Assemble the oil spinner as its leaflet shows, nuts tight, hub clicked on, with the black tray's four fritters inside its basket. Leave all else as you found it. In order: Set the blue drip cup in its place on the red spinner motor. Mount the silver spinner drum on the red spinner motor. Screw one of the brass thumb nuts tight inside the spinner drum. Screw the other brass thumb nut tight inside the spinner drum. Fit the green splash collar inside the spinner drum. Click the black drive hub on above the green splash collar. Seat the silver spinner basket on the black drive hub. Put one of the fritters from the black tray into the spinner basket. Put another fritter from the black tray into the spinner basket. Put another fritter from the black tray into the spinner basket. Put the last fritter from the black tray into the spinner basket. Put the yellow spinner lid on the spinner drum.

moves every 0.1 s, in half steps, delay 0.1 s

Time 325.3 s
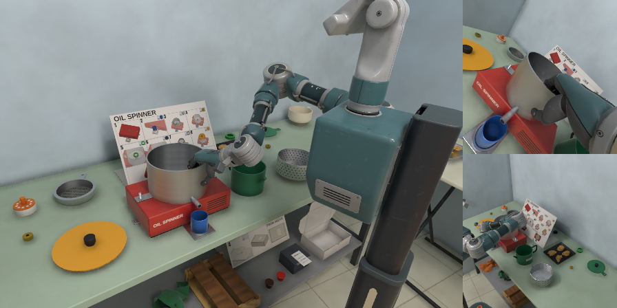C527 R485634466472594519421466551028t515525624i521568625m504568625r488568621l473571609e548564513

R502450498
R502432498e516454505
R504416508500502500500e526444509
R511410520498506500500e539442514
R526430549496510498500
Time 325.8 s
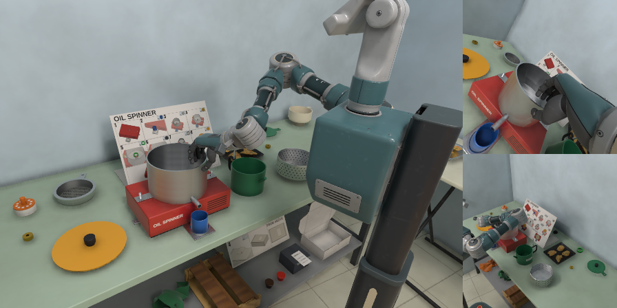C527 R486619467472594519421466552028t515525624i521568625m504569625r488568621l473571609e552555514

R543460578494514498500
R554488600494516498500e605500562
R557500604492516500500e610506553
R556508602492516500500e614512547
R554512598494516500500e614520541
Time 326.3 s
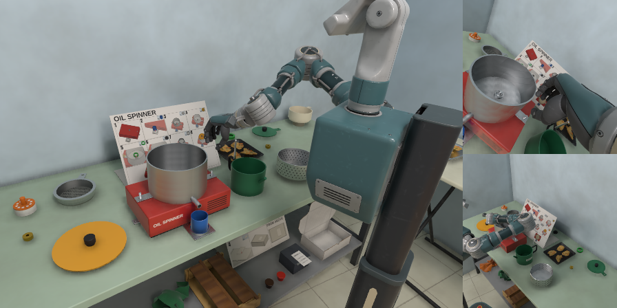C527 R497612489475595516428470563028t515525624i521568625m504569625r488568621l473571609e574550526

R554516600494518498500e614524533
R554518600494518498500e611524523
R554520600492518498500e611524515
R554520600492516500500e610528507
R554520600494516500500e606530501
